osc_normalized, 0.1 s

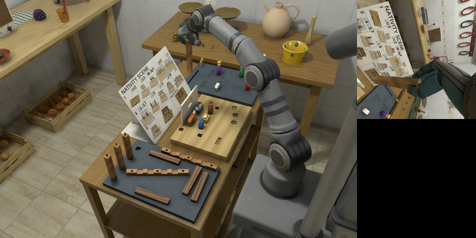R 571 -318 409, 1 -50 -86, 100 1 0, 18, tips 13 24 104, 17 54 105, 3 54 105. Base. Camera 36 748 1052, 37 -65 -67, -89 -46 -5

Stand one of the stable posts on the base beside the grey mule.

[-0.024, -0.067, -0.119, 0.000, 0.000, 0.000, 0.94, 0.000, 0.000, 0.000, 0.000, 0.000, 0.000, 0.000, 0.000, 0.000, 0.000, 0.000, 0.000]
